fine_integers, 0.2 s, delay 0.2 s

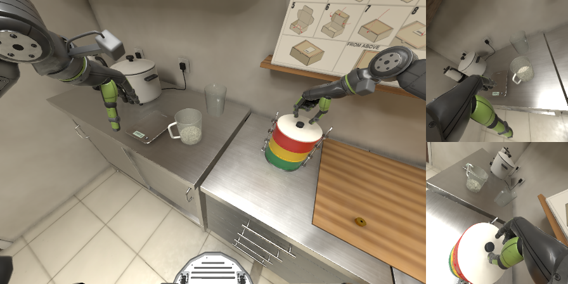R 533 -317 226, 0 1 -100, 70 72 0, 22, tips 15 21 124, 15 73 125, 7 44 73, -10 41 65, -22 39 57. L 433 231 317, 0 0 -100, -100 0 0, 96, tips 15 12 123, 21 -106 124, 4 -106 125, -13 -107 122, -28 -104 102. Base. Head 0 46. Camera 110 6 541, 69 0 -72, 0 -100 0
53273,-31731,22646,-11786,-29092,-82,2233,1486,2083,12450,1524,7273,12518,651,4360,7325,-1005,4053,6450,-2163,3938,5663,43285,23111,31674,22225,-22204,9,9600,1504,1200,12308,2110,-10566,12423,398,-10619,12530,-1254,-10691,12154,-2814,-10436,10222,0,0,0,4,7999

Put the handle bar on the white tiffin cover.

49982,-38403,25304,-16261,-26870,-10,2219,1490,2099,12452,1519,7226,12519,650,4373,7372,-1008,4046,6504,-2078,3926,5967,43217,23114,31703,22236,-22210,17,9600,1501,1195,12310,2112,-10563,12425,398,-10617,12531,-1257,-10692,12153,-2817,-10435,10224,3,-1,4,8,7999
